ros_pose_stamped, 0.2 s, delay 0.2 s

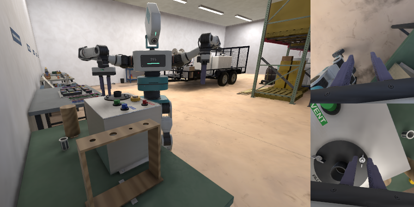R 445 -330 327, 0 0 -100, -12 -99 0, 26. L 462 290 388, 0 0 -100, 95 -33 0, 47. Base. Camera 1362 -122 522, -95 10 -28, 11 99 -2
right_pose: {position: {x: 0.4447, y: -0.3300, z: 0.3272}, orientation: {x: 0.998, y: -0.059, z: 0.000, w: 0.001}}
right_gripper: {position: 0.0264}
left_pose: {position: {x: 0.4623, y: 0.2902, z: 0.3885}, orientation: {x: 0.815, y: 0.580, z: 0.001, w: 0.001}}
left_gripper: {position: 0.0466}
base: {forward: 0.0000, left: 0.0000, turn_left: 0.000}

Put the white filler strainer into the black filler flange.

right_pose: {position: {x: 0.4477, y: -0.3384, z: 0.3648}, orientation: {x: 0.998, y: -0.066, z: 0.001, w: 0.000}}
base: {forward: 0.0002, left: 0.0001, turn_left: 0.000}
